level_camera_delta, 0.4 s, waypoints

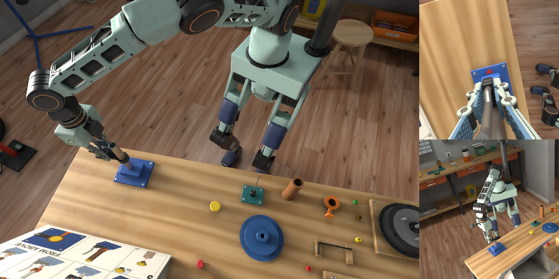R -353 637 337, 1 100 0, 21 0 98, 17. Base. Camera 1574, -4 86 51, 100 5 0

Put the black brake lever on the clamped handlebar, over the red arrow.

R500557500500500501483 B500500500
